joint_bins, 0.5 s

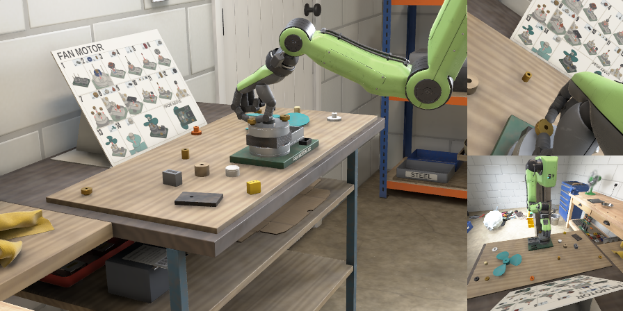R joints 15 12 100 -80 20, 558 -256 99, 1 0 -100, 95 -33 0, 7, tips 18 31 106, 18 63 108, 6 44 70, -10 42 62. Torso joints 790. Base. Camera 186 1241 491, 26 -92 -29, -96 -26 -4

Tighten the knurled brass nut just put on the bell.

128 128 128 128 128 34 128 122 129 128 136 130 128 128 128 128 128 128 128 128 128 128
